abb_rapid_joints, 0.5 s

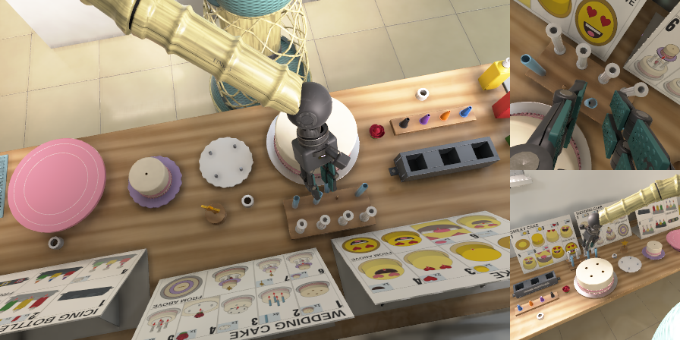R joints 126 24 48 99 -82 -47 56, 852 -49 155, 42 8 -90, 22 -98 1, 32. Torso joints 545. Base. Camera 1046 -216 915, -33 3 -94, 25 97 -6
MoveAbsJ [126.2,24.0,47.8,99.0,-81.6,-47.3,55.5], vmax, fine, tool0;
g_MoveTo 31.7;
Set_torso [544.7];
Set_base [0.0,0.0,0.0];

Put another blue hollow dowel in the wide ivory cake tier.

MoveAbsJ [123.0,22.4,47.1,96.0,-83.0,-45.5,55.5], vmax, fine, tool0;
g_MoveTo 26.7;
Set_base [0.1,0.0,0.0];
